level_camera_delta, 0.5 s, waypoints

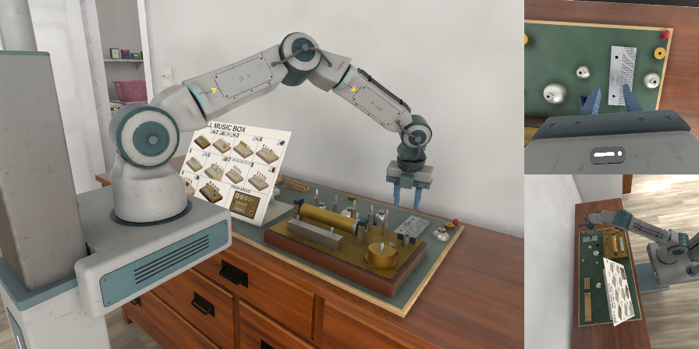R 415 368 868, 13 97 21, 83 1 -55, 41. Base. Camera 462, 0 31 95, 100 0 0

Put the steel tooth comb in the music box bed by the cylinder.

R516527514502516498500 B500500500
